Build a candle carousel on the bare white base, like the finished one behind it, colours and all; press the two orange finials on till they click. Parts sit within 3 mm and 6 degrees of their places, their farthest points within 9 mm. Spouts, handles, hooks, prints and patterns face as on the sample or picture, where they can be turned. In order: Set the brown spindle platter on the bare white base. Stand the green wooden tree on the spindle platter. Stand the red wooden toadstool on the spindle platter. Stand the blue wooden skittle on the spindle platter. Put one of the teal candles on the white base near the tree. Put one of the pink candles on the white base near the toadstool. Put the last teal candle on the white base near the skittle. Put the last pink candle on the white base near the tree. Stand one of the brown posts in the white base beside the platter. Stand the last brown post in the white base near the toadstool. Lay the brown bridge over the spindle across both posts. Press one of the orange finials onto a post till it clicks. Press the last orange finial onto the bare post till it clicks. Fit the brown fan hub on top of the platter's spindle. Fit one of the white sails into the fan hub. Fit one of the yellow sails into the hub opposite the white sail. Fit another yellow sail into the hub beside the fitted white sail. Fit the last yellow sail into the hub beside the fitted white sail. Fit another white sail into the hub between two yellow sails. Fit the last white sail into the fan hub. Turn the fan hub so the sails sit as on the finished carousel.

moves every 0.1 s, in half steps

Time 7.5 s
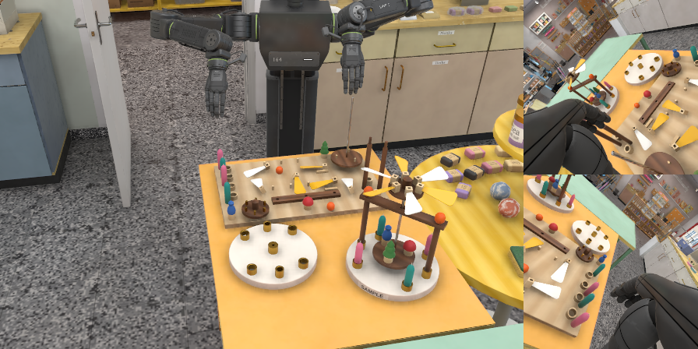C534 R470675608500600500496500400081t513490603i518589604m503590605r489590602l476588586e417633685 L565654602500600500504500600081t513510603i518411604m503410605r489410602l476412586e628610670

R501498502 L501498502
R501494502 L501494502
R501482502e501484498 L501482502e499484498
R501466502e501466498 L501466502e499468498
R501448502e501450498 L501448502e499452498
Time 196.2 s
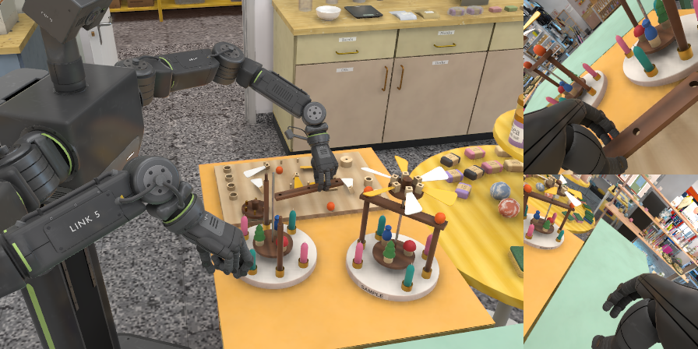C534 R486643397500600500600500491030t512518604i520561605m506560605r492534555l482533550e401612355 L543706546500600501466499594021t512477604i520443605m505443605r492466549l482466544e474632590

L489400406500432500500
L476398400498430499500
L463396401496432499500
L452398402496434499500m500508498r500499499l500499499
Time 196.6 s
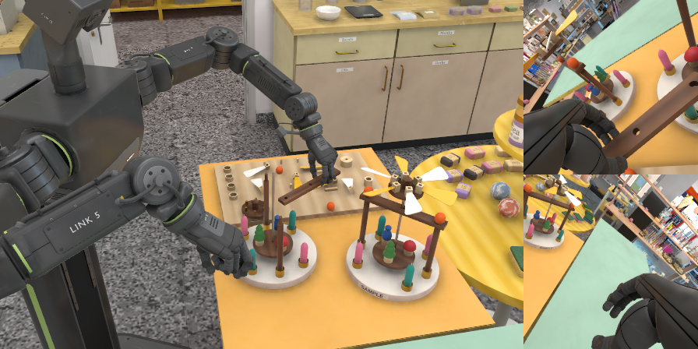C534 R486644397500600500600500491030t512518604i520561605m506560605r492534555l482533550e401613355 L539691530500600502434499575021t512477604i520443605m505443605r492465548l482466544e471622593

L445400406496434499500
L442400409496432499500
L441402413497432497500
L436402416497432497500
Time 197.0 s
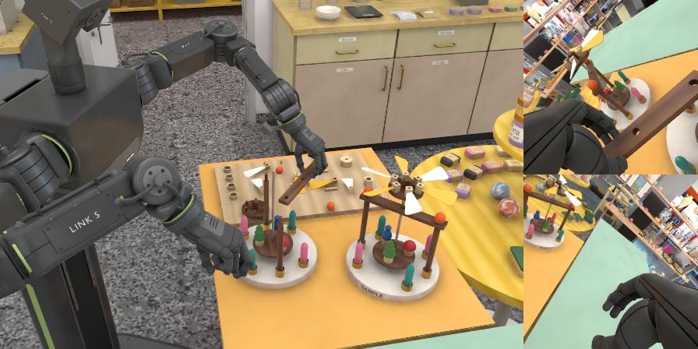C534 R486644397500600500600500491030t512518604i520561605m506560605r492534555l482533550e402613355 L530675516500600501412500547021t512477604i520443605m505443605r492465547l482465543e472617592

L430402421498432499500
L420404430498430499500t501484495m500507497r499499499e551432435
L411406440498428499500e547398420
L407418452500430500500e532360407
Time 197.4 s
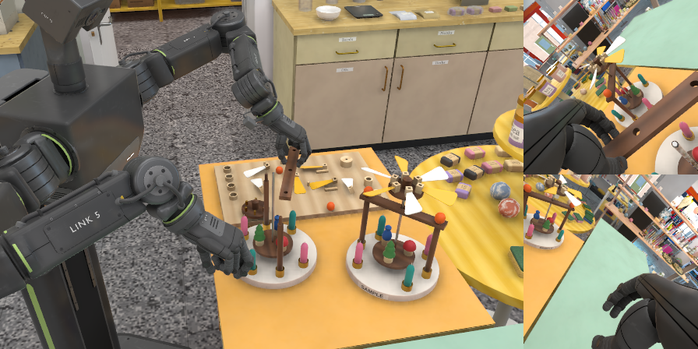C534 R486644397500600500600500491030t512518604i520561605m506560605r492534555l482533550e402612355 L517660504501600499401501510021t512477604i520443605m505443605r491464547l482465543e479607583

L412434466500436500500e509340399
L431464481502448501500e494358407
L453496491e489400426
L473516499e495444451
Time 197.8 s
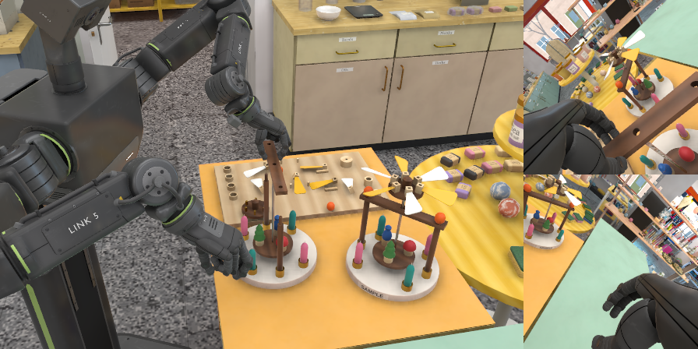C534 R485644396500600500600500491030t512518604i520561605m506560605r492534555l482533550e401612355 L507654500501600500401501485021t512477604i520443605m505443605r491464547l481465543e480585569

Le497474472
L495510503499498502500
hold
hold
hold
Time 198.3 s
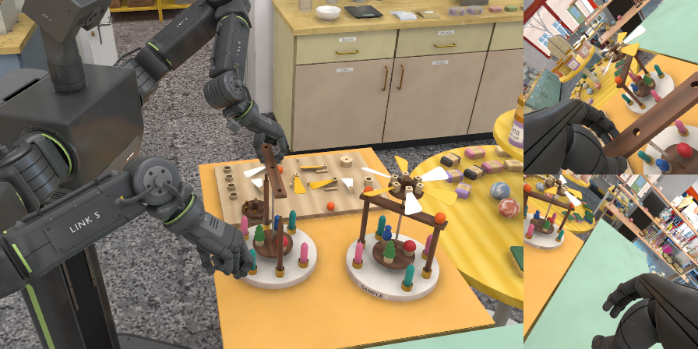C534 R486644397500600500600500491030t512518604i520561605m506560605r492534555l482533550e401612355 L506656500500600500401500483021t512477604i520443605m505443605r491464547l481465543e480582566

L498498501
hold
hold
L499498504
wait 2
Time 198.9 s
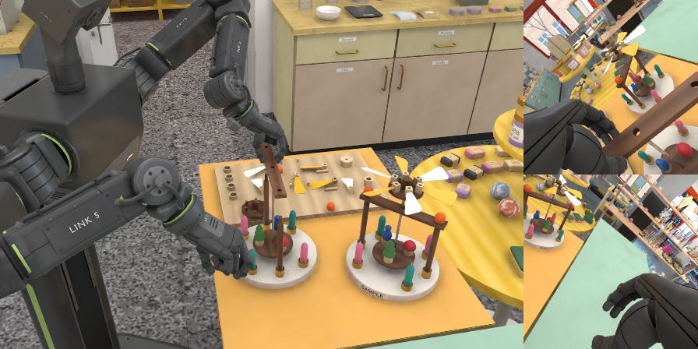C534 R486644397500600500600500491030t512518604i520561605m506560605r492534555l482533550e401612355 L506656500500600500401500483021t512477604i520443605m505443605r491464547l481465543e480582566

hold
L499504504496496499500
L499508504492494498500e498498501
L499512504e497494497
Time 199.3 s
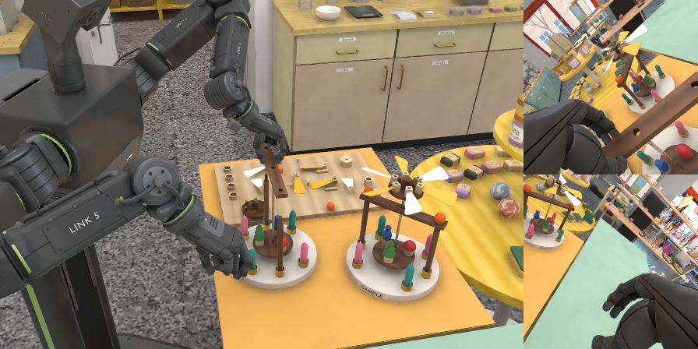C534 R486644397500600500600500491030t512518604i520561605m506560605r492534555l482533550e401612355 L506657501501600498402500481021t512477604i520443605m505443605r491464547l481465543e480582567

L499512504495498496500e496488493
L499512504
L498512501
L498508501500500500500
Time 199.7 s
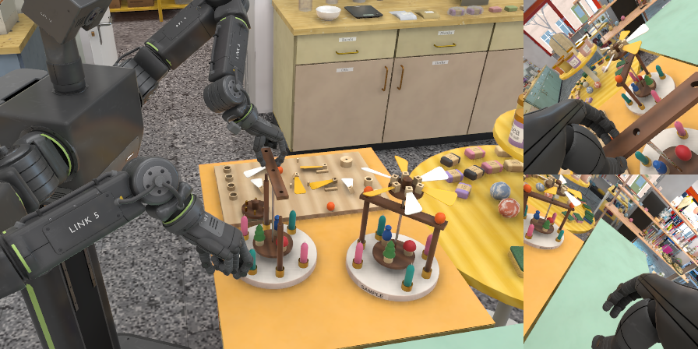C534 R486644397500600500600500491030t512518604i520561605m506560605r492534555l482533550e401612355 L506659501502600496402501481021t512477604i520443605m505443605r491464547l481465543e479581566

hold
hold
hold
L498512501t502483495
L498522501
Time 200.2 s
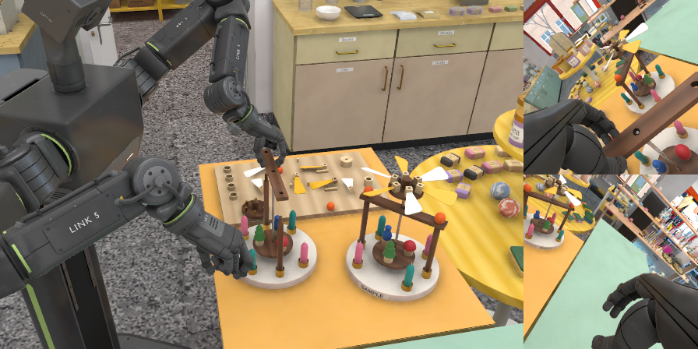C534 R486644397500600500600500491030t512518604i520561605m506560605r492534555l482533550e401612355 L506660501502600496402501481021t512477604i520443605m505443605r491464547l481465543e480581565

L498532501502500501500
L499536502
L498538501504500501500
L498538501
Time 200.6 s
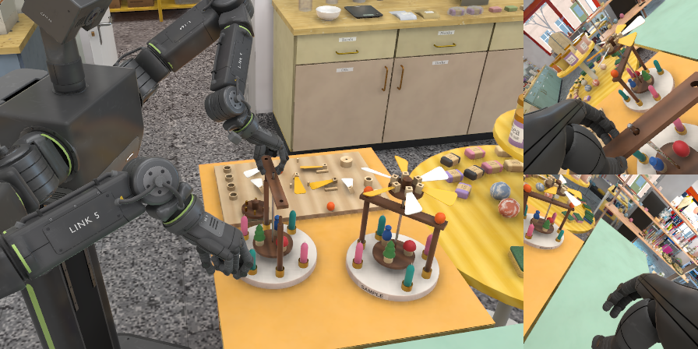C534 R486644397500600500600500491030t512518604i520561605m506560605r492534555l482533550e401612355 L506665501501600497402501481021t512477604i520443605m505443605r491464547l481465543e483584563

L498536501e518512478
L498532501502502501500
L498522501
hold
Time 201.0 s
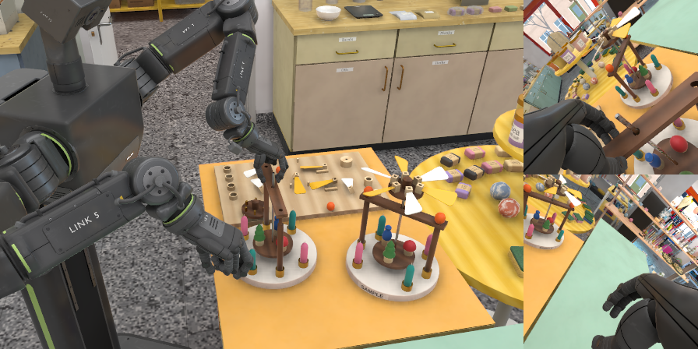C534 R486644396500600500600500491030t512518604i520561605m506560605r492534555l482533550e401612355 L506671501501600499402501481021t512477604i520443605m505443605r491464547l481465543e485586560

hold
hold
hold
L499502502
L500506500
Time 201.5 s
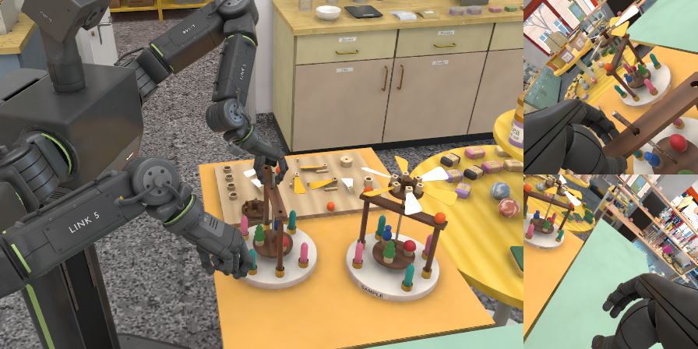C534 R486644397500600500600500491030t512518604i520561605m506560605r492534555l482533550e401612355 L506672501501600499402501481021t512477604i520443605m505443605r491464547l481465543e486586560

L499510502501500498500
L499510502
L497512503498500499500
L497512503494500498500
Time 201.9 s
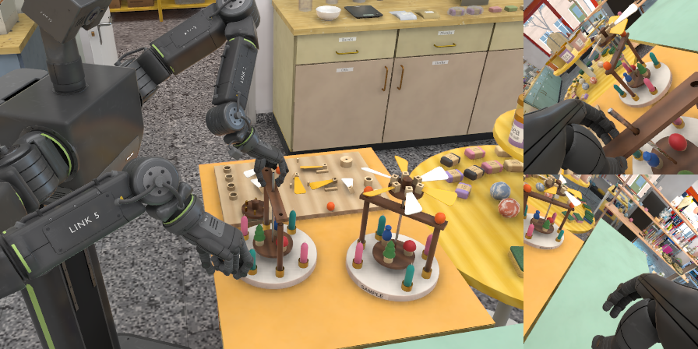C534 R486644396500600500600500491030t512518604i520561605m506560605r492534555l482533550e401612355 L506674501501600499402501482021t512477604i520443605m505443605r491464547l481465543e487587559

L497512503
L499512504
L499512502
L498512499498498499500
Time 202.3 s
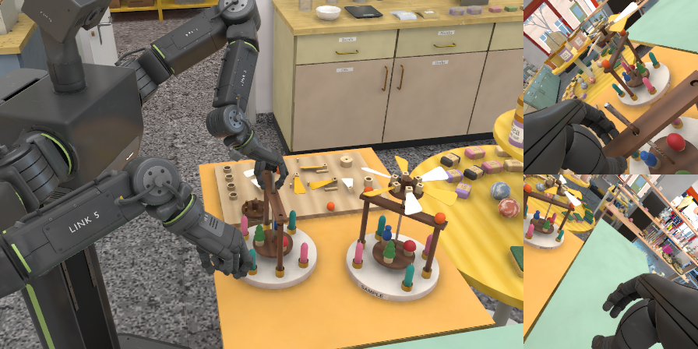C534 R486644397500600500600500491030t512518604i520561605m506560605r492534555l482533550e401612355 L506676501502600497402501481021t512477604i520443605m505443605r491464547l481465543e487589560

L498512499
L498512499
L499514502
L499514502
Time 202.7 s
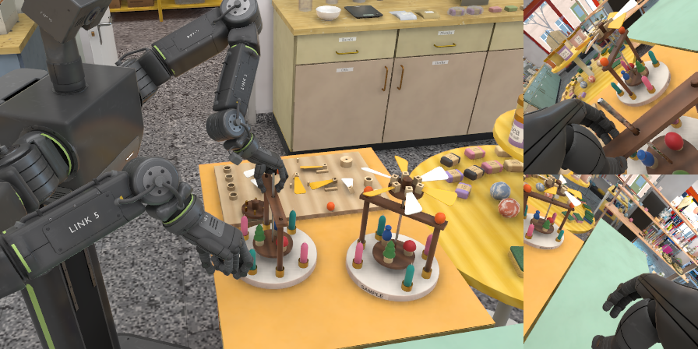C534 R486644397500600500600500491030t512518604i520561605m506560605r492534555l482533550e401612355 L506678501502600496402501481021t512477604i520443605m505443605r491464547l481465543e489591559

L499510502
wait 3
Lt501491498i500505499m500504499
Lt500501500i500501500m500501500
L498498501i500499500m500499500
Lt500501500i500498500m500498500
Lt500501500i500497500m500497500
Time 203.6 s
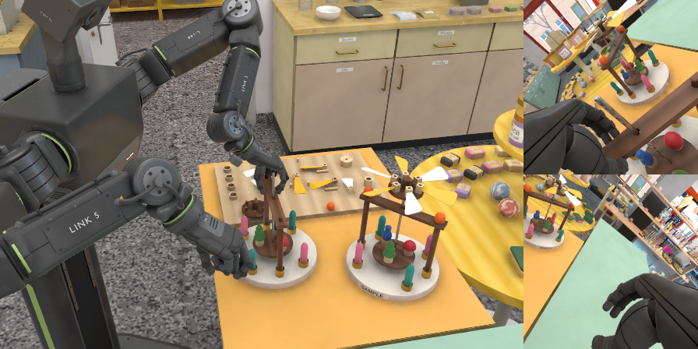C534 R486644397500600500600500491030t512518604i520561605m506560605r492534555l482533550e401612355 L506679501502600496402501481025t512479605i520441605m506441605r491464547l481465543e489591559

Lt500502500i500497500m500497500
Lt500506500i500495500m500495500r500501503l500501503
Lm500497500
Lr500502506l501502505
Lt501502500r500500504l500500503
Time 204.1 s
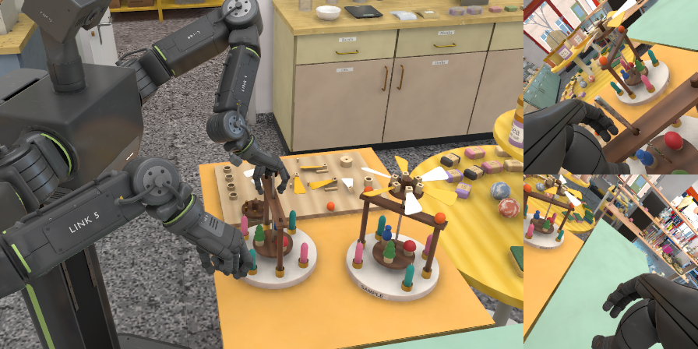C534 R486644397500600500600500491030t512518604i520561605m506560605r492534555l482533550e401612355 L506679501502600496402501481035t512484605i520436606m506437605r491465550l481466546e489591559

L499488504
L499472504r500500502l500500501
L510464515500508500500e474478534
L528468535500520500500l501500501e461492568
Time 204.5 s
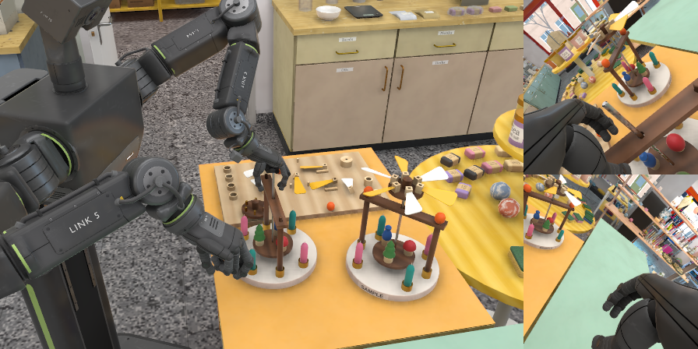C534 R486644396500600500600500491030t512518604i520561605m506560605r492534555l482533550e401612355 L507676501502600496402501481036t513485605i520436606m506437605r491465554l481466548e487590561

L546484558502536501500r500500501l501500501e448530614
L563502580502550501500r500500501e435576648
L574522593502558501500e425608652
L577538598502558499500l500501501e422618632
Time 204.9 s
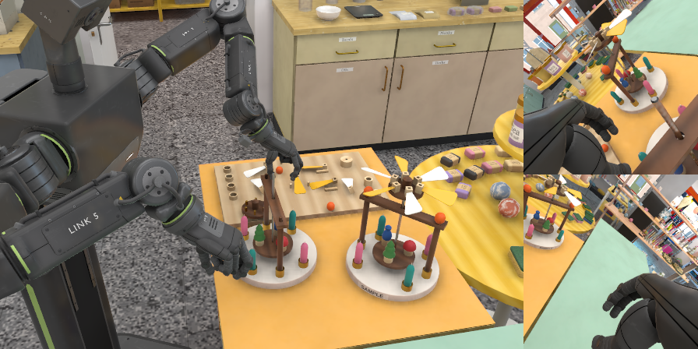C534 R486644396500600500600500491030t512518604i520561605m506560605r492534555l482533550e401612355 L516675511500600497400500505036t513485605i520436606m506437605r491466555l482466549e478598581

L577550598503554497500r500501501e429612599
L576558595503550497500e442596569
L576564593503548497500e456576546
L575570589502550499500e477560525
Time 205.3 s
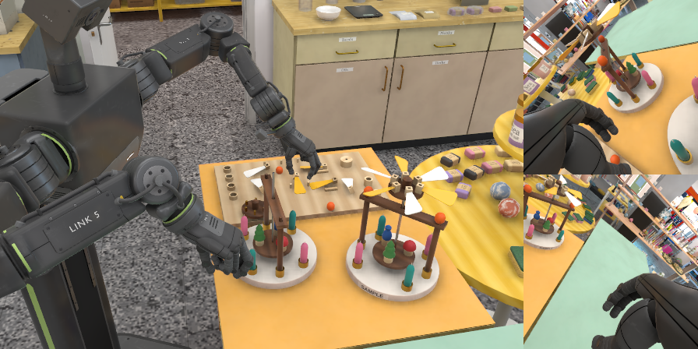C534 R486644397500600500600500491030t512518604i520561605m506560605r492534555l482533550e401612355 L528684526499600498406500534036t513485605i520436606m506437605r491466556l482467550e468614595

L578578579502550499500e503548503
L580584565501554498500e527542485
L581590545501552496500
L579594524500546494500
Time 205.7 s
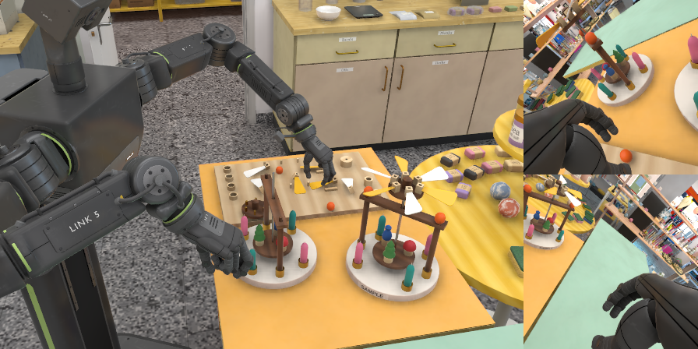C534 R486644397500600500600500491030t512518604i520561605m506560605r492534555l482533550e401612355 L541697538498600500420498560036t513485605i520436606m506437605r491466556l482467550e470621594

L569588506500536494500
L548576499501526496500
L526556495501516498500
L510534494
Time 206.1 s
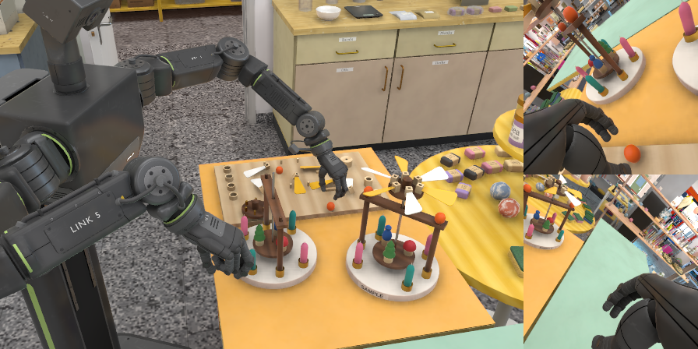C534 R486644397500600500600500491030t512518604i520561605m506560605r492534555l482533550e401612355 L550710539500600500431500573036t513485605i520436606m506437605r491466556l482467550e478629587

hold
hold
hold
hold
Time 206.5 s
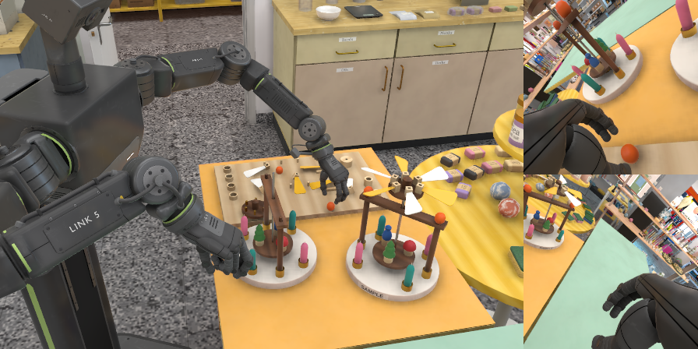C534 R486644397500600500600500491030t512518604i520561605m506560605r492534555l482533550e401612355 L551712538500600500432500573036t513485605i520436606m506437605r491466556l482467550e479630586

hold
hold
hold
L499498498
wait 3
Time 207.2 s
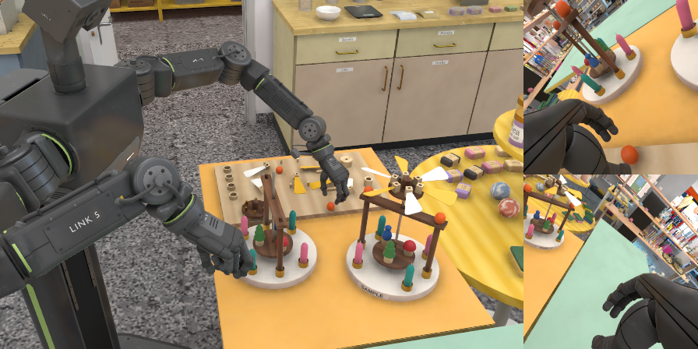C534 R486644397500600500600500491030t512518604i520561605m506560605r492534555l482533550e401612355 L551712538500600500432500573036t513485605i520436606m506437605r491466556l482467550e479630585

hold
L496510499
L494522498499502498500
L494530498
L496530501
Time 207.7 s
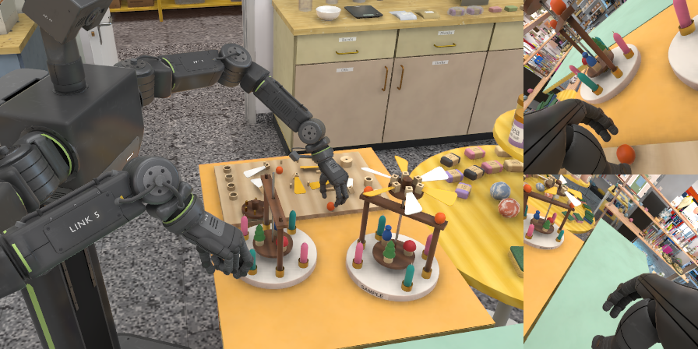C534 R486644397500600500600500491030t512518604i520561605m506560605r492534555l482533550e401612355 L550715538500600500433501574036t513485605i520436606m506437605r491466556l482467550e479632585

L498522501500500500500
hold
hold
hold
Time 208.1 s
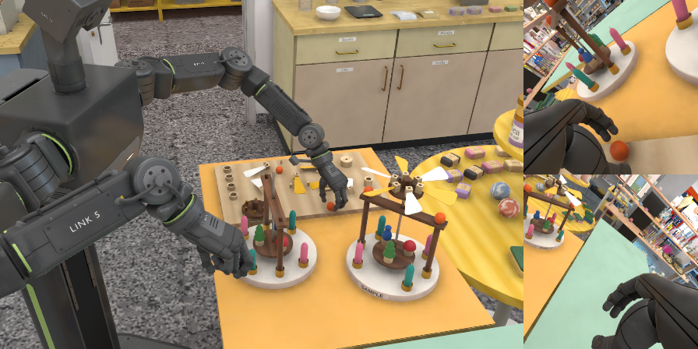C534 R486644397500600500600500491030t512518604i520561605m506560605r492534555l482533550e401612355 L550718538500600500433501574036t513485605i520436606m506437605r491466556l482467550e480634584

hold
L498500499t500497500i500503500m500502500
Lt500491500i500509500m500508500
L498502499t500488500i500512500m500511500
Lt500497500i500502500m500501500
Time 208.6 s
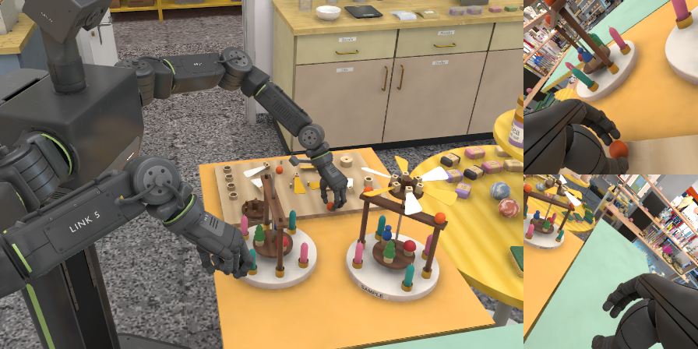C534 R486644397500600500600500491030t512518604i520561605m506560605r492534555l482533550e401612355 L550718538500600500433500574019t513476605i520445606m506445605r491466556l482467550e480634584

L498502499t500492498i499504499m500503499r500500498l501500499
Lt500499500m500501500r501500500l501500500
Lt500495499i500506499m500505500r500500499
Lt501491498i500507499m499506499r500500498l500500498
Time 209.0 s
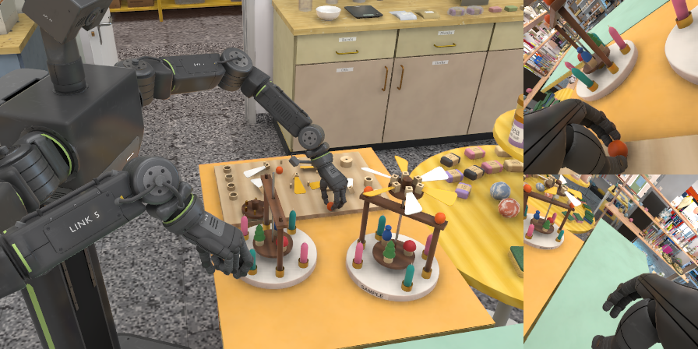C534 R486644397500600500600500491030t512518604i520561605m506560605r492534555l482533550e401612355 L550718538500600500433501574018t513476604i520446605m506445605r492466555l482468550e480634584

Lt501488496l501500498
L498500501i499506499m500506498r500500497
Lt501488497i499506498m500506498l501500498
Lt501489497i499507498r500500498
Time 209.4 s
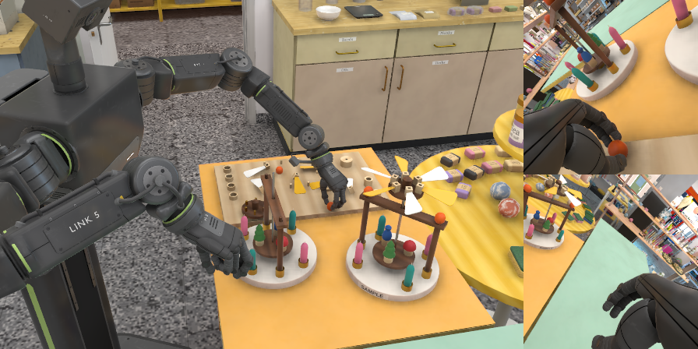C534 R486644397500600500600500491030t512518604i520561605m506560605r492534555l482533550e401612355 L550718538500600500433501574016t513475604i520447605m505446605r492467552l483467547e480634584

L498490499r500500498l500500498
L498472499
L498454491r500500498l500500498
L499442475500498500500e506460500
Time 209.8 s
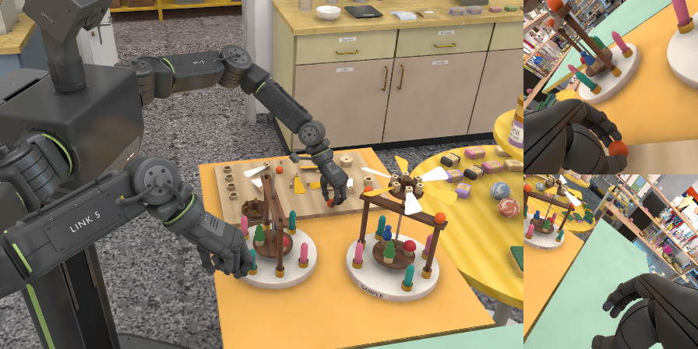C534 R486644397500600500600500491030t512518604i520561605m506560605r492534555l482533550e401612355 L550714537500600500433500574015t513475604i520448605m505446605r492467550l482467545e479632585

L500434448500496500500
L500432417500494500500r500499498l500499499
L494430395500492500500e532452467
L484428384500490500500e531450463
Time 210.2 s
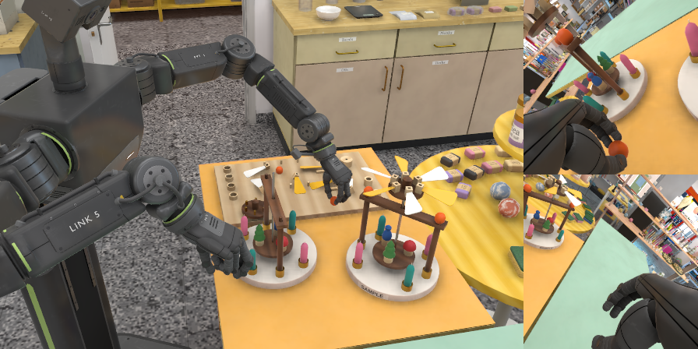C534 R486644397500600500600500491030t512518604i520561605m506560605r492534555l482533550e401612355 L550704524500600500430500572015t513475604i520448605m505446605r492466548l482466544e483624582

L470424382500490500500e525456468
L459422385500490500500e521456470
L448422388498490499500e518462472
L441424390498490499500e519466468
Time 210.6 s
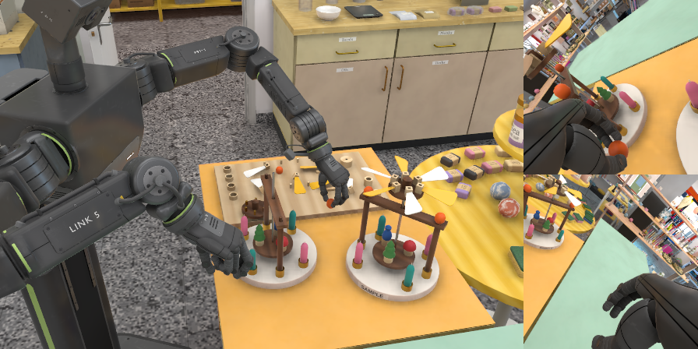C534 R486644397500600500600500491030t512518604i520561605m506560605r492534555l482533550e401612355 L544691506500600500427500568015t513475604i520448605m505446605r492466548l482466544e486617577

L438426394498490499500e520470464
L435426395500490500500e521466460
L430424398500490500500e523468454
L424426400500490500500e522462450
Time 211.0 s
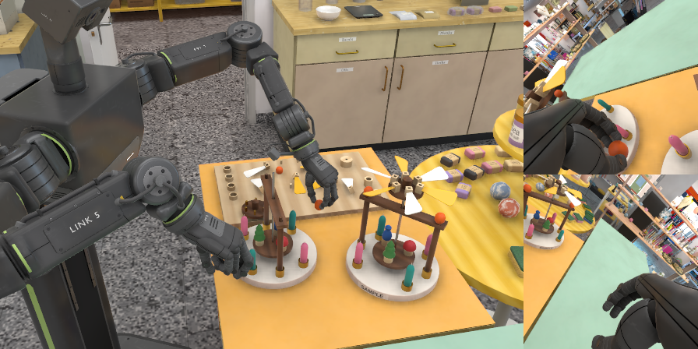C534 R486644397500600500600500491030t512518604i520561605m506560605r492534555l482533550e401612355 L534679489501600500423500564015t513475604i520448605m505446605r492466548l482466544e489612572

L415426408498490499500
L406428418498490499500
L403438432499492502500
L405452445499492502500
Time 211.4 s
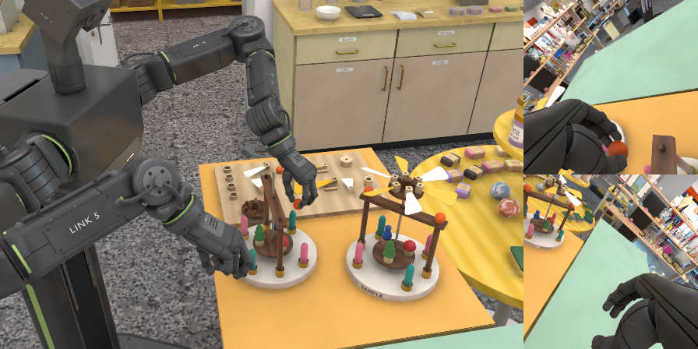C534 R486644396500600500600500491030t512518604i520561605m506560605r492534555l482533550e401613355 L519669475501600500420501559015t513475604i520448605m505446605r492466548l482466544e492606564

L422478460
L447506475500496500500
L470520488e510504478
hold
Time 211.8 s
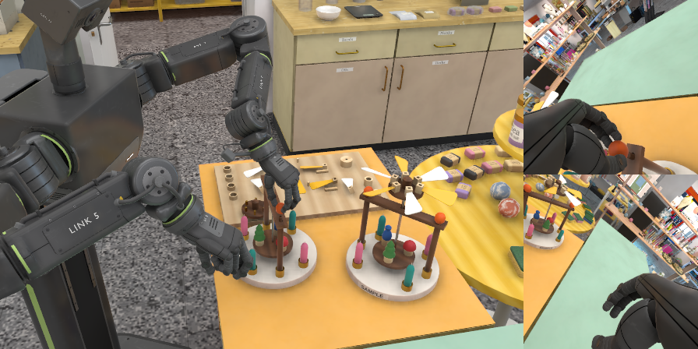C534 R486644396500600500600500491030t512518604i520561605m506560605r492534555l482533550e401612355 L511669471501600500418501558015t513475604i520448605m505446605r492466548l482466544e494605559

hold
hold
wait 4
L499500504
hold
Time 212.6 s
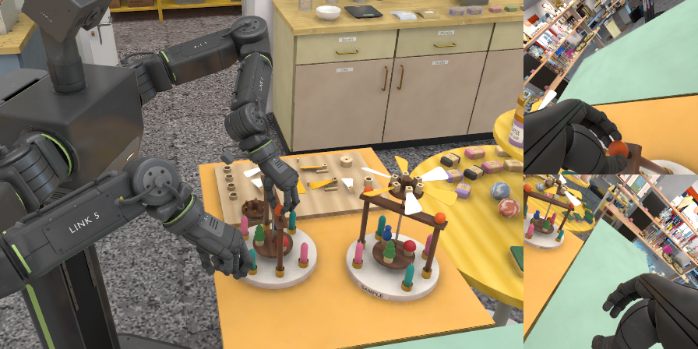C534 R486644396500600500600500491030t512518604i520561605m506560605r492534555l482533550e401612355 L511670471501600500418500558015t513475604i520448605m505446605r492466548l482466544e494605558

L499500504
L499500504
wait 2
L499500502
L502502499
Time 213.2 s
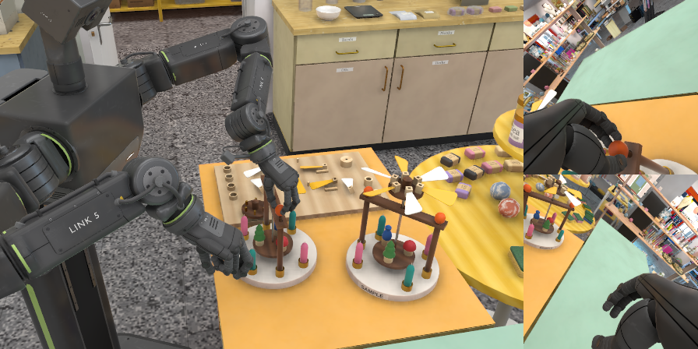C534 R486644396500600500600500491030t512518604i520561605m506560605r492534555l482533550e401612355 L511670471501600500418500558015t513475604i520448605m505446605r492466548l482466544e494605558

L502506499499498502500
L502506499
L500506500
L499504502
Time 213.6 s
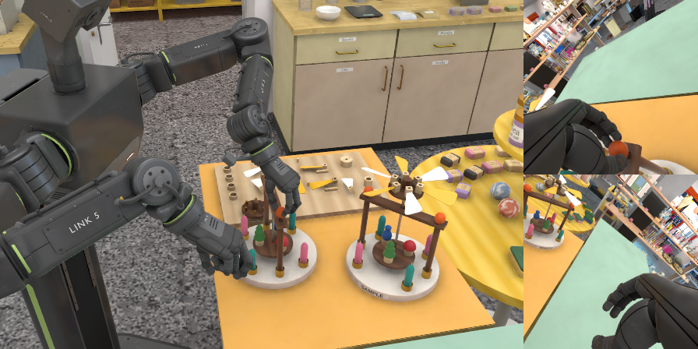C534 R486644396500600500600500491030t512518604i520561605m506560605r492534555l482533550e401612355 L512671471500600500418500557015t513475604i520448605m505446605r492466548l482466544e494605558

L498506501
L498508501
L498510501
L498512501
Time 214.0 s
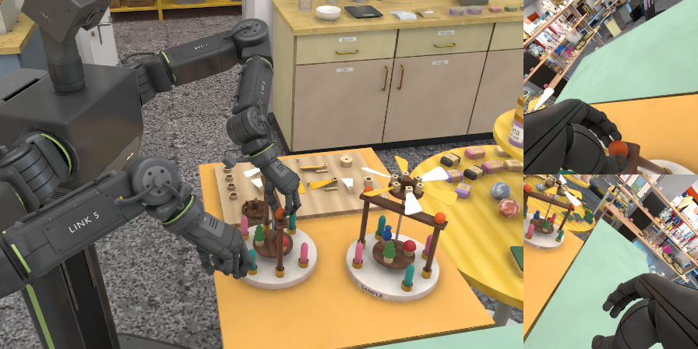C534 R486644397500600500600500491030t512518604i520561605m506560605r492534555l482533550e401612355 L511672471500600500418500557015t513475604i520448605m505446605r492466548l482466544e495606558

L499514502
L499516502
hold
L498506501
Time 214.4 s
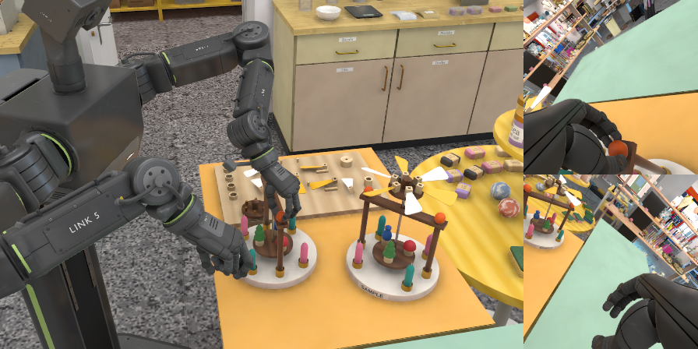C534 R486644396500600500600500491030t512518604i520561605m506560605r492534555l482533550e401612355 L512674471500600500418500557015t513475604i521448605m505446605r492466548l482466544e495608557

Lt502489497i498507498m500506497r500499499l500499499
hold
hold
L497504503t503481493i498510496m500509496r499499500
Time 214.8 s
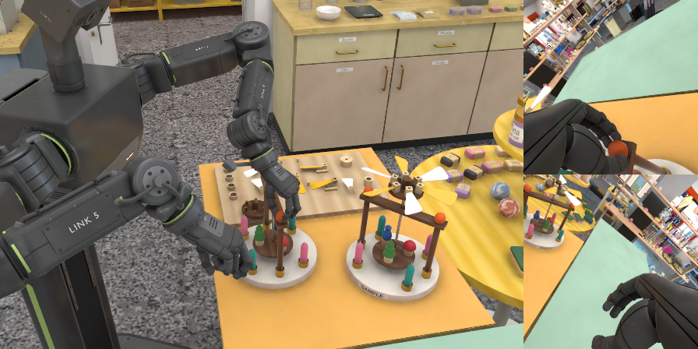C534 R486644396500600500600500491030t512518604i520561605m506560605r492534555l482533550e401612355 L511674471500600500418500557015t513475604i520448605m505447604r492465547l482465543e495608557

L495506503t504471487i498515494m500513494l500500501
L495512503m499514494
L497516503t503471487i498516494r500499500
L497518503i497516494l500499500
